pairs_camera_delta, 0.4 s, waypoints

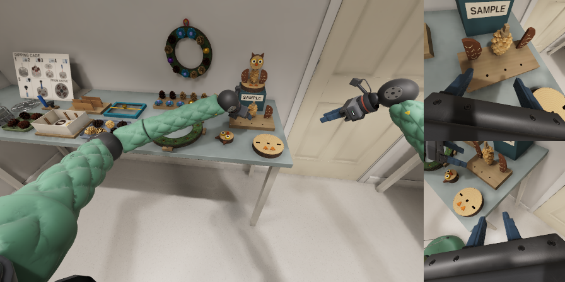R 471 -98 695, -48 24 84, 69 -49 53, 34. L 155 -136 870, 43 13 89, 79 42 -45, 84. Base. Camera 585, 0 -74 -67

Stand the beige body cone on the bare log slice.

R: position x=+0 y=+0 z=-1 rotation rx=+0.1 ry=+0.0 rz=+0.0 | L: position x=+61 y=-48 z=+43 rotation rx=+2.2 ry=-5.5 rz=-7.8 | base forward=+0 left=+0 turn_left=+0.0
